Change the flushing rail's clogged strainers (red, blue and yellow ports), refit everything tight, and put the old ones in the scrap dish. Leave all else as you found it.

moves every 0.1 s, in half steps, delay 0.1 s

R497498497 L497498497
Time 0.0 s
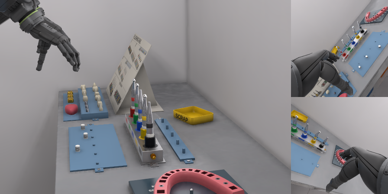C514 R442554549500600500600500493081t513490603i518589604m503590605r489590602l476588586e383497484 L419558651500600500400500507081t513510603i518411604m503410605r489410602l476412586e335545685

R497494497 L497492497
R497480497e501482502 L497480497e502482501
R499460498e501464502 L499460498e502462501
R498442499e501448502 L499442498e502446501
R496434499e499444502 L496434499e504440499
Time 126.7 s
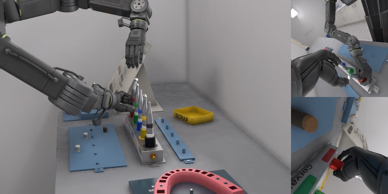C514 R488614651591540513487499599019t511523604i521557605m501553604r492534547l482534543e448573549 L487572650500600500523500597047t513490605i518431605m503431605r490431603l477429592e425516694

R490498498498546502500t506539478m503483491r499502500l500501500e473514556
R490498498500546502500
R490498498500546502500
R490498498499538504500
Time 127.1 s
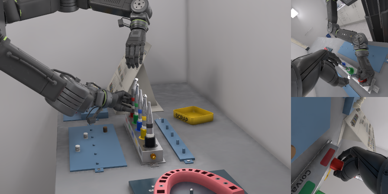C514 R488614650591539490511500599018t510524604i520556605m502552604r491536545l482535543e444575558 L487572650500600500523500597047t513490605i518431605m503431605r490431603l477429592e425516694

R490498498499526504500
hold
hold
hold
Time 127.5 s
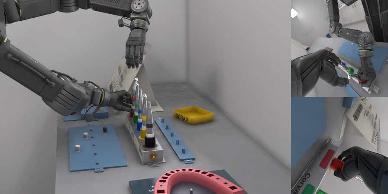C514 R488614650589539478524500597018t509524604i520557605m503552604r491536546l482535542e440577564 L487572650500600500523500597047t513490605i518431605m503431605r490431603l477429592e425516694

hold
Rt506529487i497483494m502488494
Rt502509498i499495499m501497499
Rt500499500i500501500m499500500
Rt500499500i501501500m498501500
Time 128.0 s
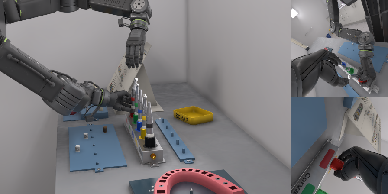C514 R488614650589539478524500597019t509524604i519557605m504553605r491536546l482535543e440577564 L487572650500600500523500597047t513490605i518431605m503431605r490431603l477429592e425516694

Rt500498499i501501499m499501499
Rt500498500i500501500m500500499l500500499
Rt501492500i500504500m500504499r500499501l500499501
Rt502489500i500511500m501512499r500498503l500500502
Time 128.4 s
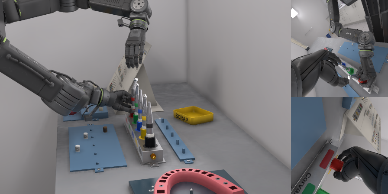C514 R487614650589540477525500597026t509521603i520561605m502557605r491536546l481535543e440577564 L486572650500600500523500597047t513490605i518431605m503431605r490431603l477429592e425516694

Rt503489500i500512499m502515499r500498506l500499503
Rt502493501i500507500m503511500r500499504l501498503
R498498498i499500500m502503501l501499504
Rt501500501i500497501r500500502
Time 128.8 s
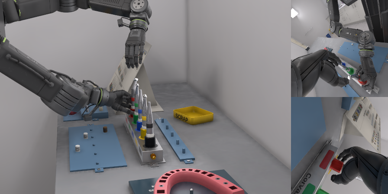C514 R487614650588541477525500597049t512510604i520572605m504571604r491534551l481534546e439577564 L486572650500600500523500597047t513490605i518431605m503431605r490431603l477429592e425516694

R492498497500498500500i500497500l501500503 L499498492r500501500l500502500
R472496497500490500500l500500501 L503498470500498500500t500494499i500503500m500501500
R446494494500482500500r500500502l500500501e498518469 L507498440500496500500t500499500i500502500l500501500e521496475
R424490480500474500500l500500501e496528442 L513498407500494500500t500492499i500504500m500502500e534494459
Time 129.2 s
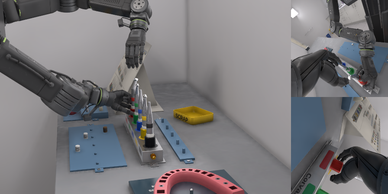C514 R486614650589541478523500597048t513510605i520569605m505570605r491534553l482533549e440577564 L487572649500600500523500597046t513489604i518431605m503431605r490431603l477430592e425516693

R420488457502472500500 L517498383500492500500t500502500i499500500m500501500e542494447
R447490421502478500500r500500501 L522498368500492500500i500499500e546496435
R481494391 L523500362500492500500i500499500e548500427
R509498372 L521504372
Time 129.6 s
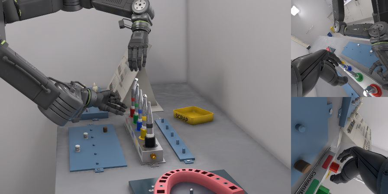C514 R475613645591541492509500600047t513510605i520569605m505570605r491534555l482533550e440581552 L489572633500600500519500598042t513487604i517433605m503432605r490431603l477430592e431515686

R523500366 L516514389
R527500365 L510532423498508498500
R533500374498506498500e503476385 L505550452498518498500
R549502409498514498500 L500564478498528498500
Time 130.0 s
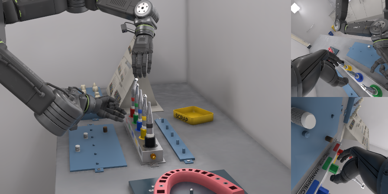C514 R477613625591541494507499600047t513510605i520569605m505570605r491534555l482533550e442580531 L493574614500600500518500598044t513489604i518433605m503432605r490431603l477430592e438516675

R565504447498524500500t500502500i500497500m501496500 L499570492500532500500
R569506478500530500500t500505499m500497499 L498574500500532500500
R565504490500532500500t501521496i499489499m500490498r500500498l500500498 L498572502500532500500t500497500i500503500m500503500r500503500l500504500
R552502495500528500500t500501500i500499500m500499500r500499500l501500500 L496564501500528498500t500495500i500505500m500505500r500505500l500505500
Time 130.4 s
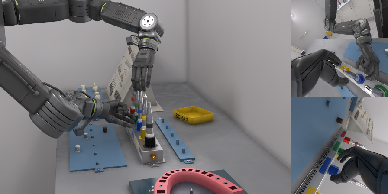C514 R486614612590541485517500599043t513511605i520567605m505567605r491534555l482533550e442578523 L493585611500600500534500594044t513489604i518433605m503432605r490431603l477430592e441525668

R538500495500522500500t500497500r500500501 L496552499500524498500i500505500r500505500l500505500
R521500496500514500500l500500501 L496532499t500495500i500505500m500504500r500506500l500504500
Lm500503500
Lt500494499i500503499m500501500
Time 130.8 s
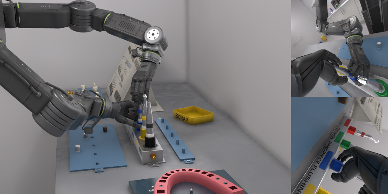C514 R493614611587541473530500595039t513515604i520565605m505566605r491534555l482533550e442579528 L493594611500600500547500588034t513484604i518438605m503437605r490437603l477436592e443532663

Lt501482496i500510498m500505499
Lt500498500i500502500m500501500
Lt501490498i500505499m500504499
Lt500509502i500495501m500498501
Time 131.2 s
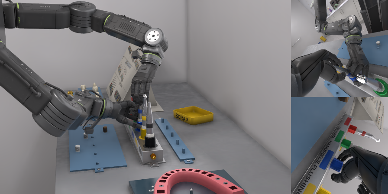C514 R493614611587541472531500595040t513513604i520566605m505566605r491534555l482533550e442579528 L493595612500600500547500588018t513474603i518445604m504441604r490440603l477437592e443532663

Lt500507502
Lt499509502i500495501m500498501
Rr501499500 L498500502t500503500
hold
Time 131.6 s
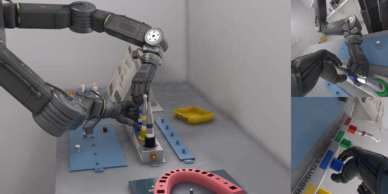C514 R493614611587541472531500595040t513513604i520566605m505566605r491534556l482533550e442579528 L493595611500600500547500588028t513481605i518441605m503440605r490440603l477437592e443532663

hold
hold
hold
Rt500503500i500497500m500497500r499500500
Rt500505500i500495500m500495500
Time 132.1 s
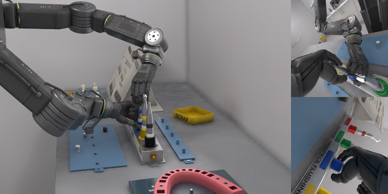C514 R493614611587541472531500595040t513513604i520566605m505566605r492533556l482533550e442579528 L493595612500600500547500588029t513482604i518440605m503440605r490440603l477437592e443532663

Rm500495500
Rt500504500i500495500m500495500
Rt500503500i500501500m500495500
Rt500503500i500501500m500499500
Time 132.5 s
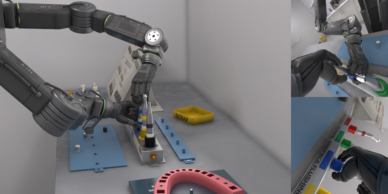C514 R493614611587541472531500595031t513518604i520562606m505561605r491533555l482533550e442579528 L493595612500600500547500588029t513482604i518440605m503440605r490440603l477437592e443532663

Rt500503501m500501500r500501500
Rt500503501
Rt500504500
Rt500505500
Rt500505500
Rt501511497i499494499m500494498
Rt503527489i498485497m499485495r500500498l501500498
Rt505540476i498477493m499478490
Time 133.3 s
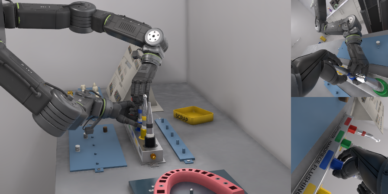C514 R493614611587541472531500595026t513524605i520563605m505561605r491534555l482533550e442579528 L493595612500600500547500588029t513482604i518440605m503440605r490440603l477437592e443532663

Rt505538478i498479493m499480491r500500498
R498498500500492500500t506540475i498478493m500479490r500500498l501500498
R498498500500482500500i498479493m500480491r500500498
R496498497502470500500r500500498l500500498e513476462
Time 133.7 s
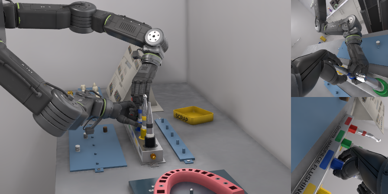C514 R494614611587541472531500595022t513525604i519560605m505558605r491535553l482533548e442579528 L493595612500600500547500588029t513482604i518440605m503440605r490440603l477437592e443532663

R496498497502460500500m498481491r500500498l500500498
R496498497502454500500
R496498497502452500500r500500498l500500498
R496498497502452500500
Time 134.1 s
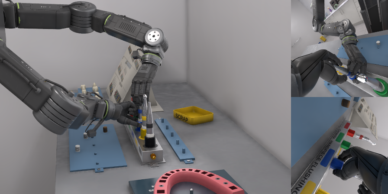C514 R494614611591540488513500599022t513525604i520560605m505558605r491535551l482533546e444575521 L493595612500600500547500588029t513482604i518440605m503440605r490440603l477437592e443532663

R494498497502452500500 Lt500497500i500503500m500503500r500504500l500504500
R494498497500452500500r500501498l500501499 Lt500495500i500504500m500505500l500505500
R494498497500450502500 Li500504500l500505500
R494498497500450500500 Lt500495499m500501499
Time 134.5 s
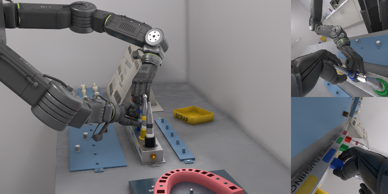C514 R494614611591540513486500599022t513525604i520560605m505558605r491536549l482533544e445570514 L493595612500600500547500588025t513480604i518442605m503442605r490443603l477440592e443532663

R494498497500452500500 Lt501483495i500509498m500504498r500501500
R494496497500452500500r500500498l500501499 Lt500497500i500502500m500501500
R494496497500456500500 Lt501489497i500506498m500504499r500505500l500504500
R494498499500468500500 Lt501487496i500507498m500503500l500505500
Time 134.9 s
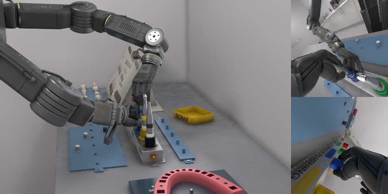C514 R494614612584541537460500592022t513525604i520560605m505558605r491537548l482534544e446566509 L493595612500600500547500588013t513472603i518447605m504446604r490444603l477443592e443532663

R492498499 Lt501491497i500505499
Lt500494498i500504499r500504500l500504500
Lt499497499i499502499
Lt499499500i499502500m500499501
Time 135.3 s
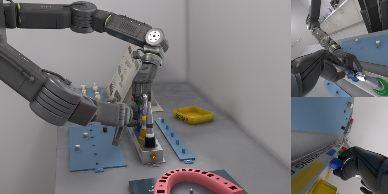C514 R494614612578541548448500585022t513525604i520560605m505558605r491536547l481535543e446566508 L494595612500600500547500588011t514472603i518447605m504449604r490449603l476448592e443532663

Lt499501500i500501500m500498501
Rt505535482i498482495m500484493 Lt499501500i501500500
Rt504531486i498485496m500486494 L494498499t499501500e501524496
Rt503527488i498487497m500488495 Lm500501500r500501500l501501500e498536498
Rt502523491i499489497m500490496 Li499501500m500501500e496546499
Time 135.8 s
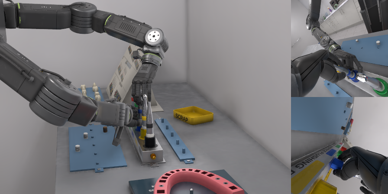C514 R494614612578541548447500585022t513525604i520560605m505558605r491536547l481535543e446566508 L493595612500600500547500588015t513474604i518447605m504447605r490451603l476450592e443532664

R492498499500500500500t501511497i500495499m500495498 Lt501493499i499504500m500502500
Rt500501500i501500500m499500500 L496498499500498500500t501486496i499507498m500503499
R494498499500502500500t500500499i500501500m500501500 L496496499500490500500t502481493i500510496m500505498
R494498499500506500500t500500499i500502500m500502500 L496498499500478500500
